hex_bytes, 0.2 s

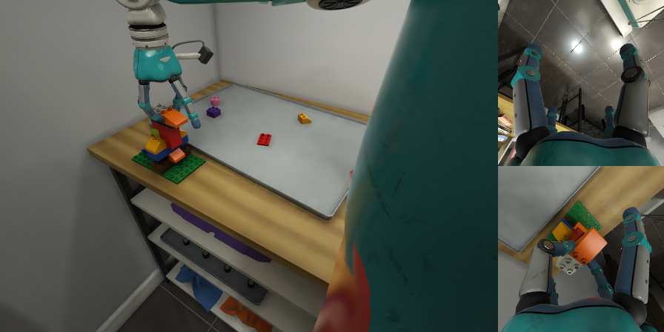R -164 231 445, 0 100 1, -55 1 -83, 25, tips 0 -18 122, 76 0 122, 0 20 122, -83 0 119. L -295 191 -511, 0 100 0, 53 0 85, 126, tips 0 73 123, 73 0 123, 0 -73 123, -73 0 123. Base. Head -58 40. Camera 376, 0 64 77, 100 0 0

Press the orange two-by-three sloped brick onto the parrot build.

801801841800800800EB58008008008008008008008008008008008007FC800800800800800000800800800800800800800800800800800800800800800800800
